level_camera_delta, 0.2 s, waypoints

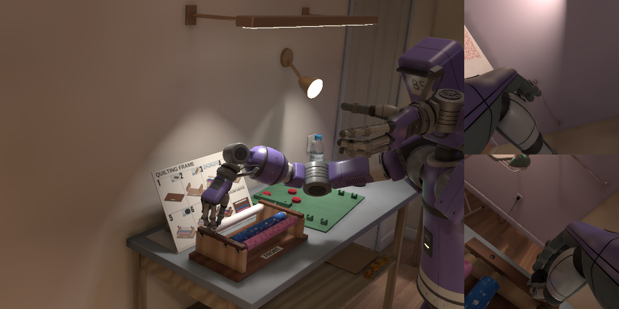R -22 664 1393, -3 100 0, -58 -2 -82, 17, tips 15 29 124, 23 60 125, 6 63 125, -10 43 56. L 223 216 914, -98 0 20, 19 -28 94, 96, tips 15 12 123, 21 -106 124, 4 -106 125, -13 -107 122. Base. Camera 805, 1 30 95, 100 -4 0

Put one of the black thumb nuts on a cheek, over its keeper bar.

R502505498500501500485t501514496i499495498m500492497r500500500 L500500500 B500500500
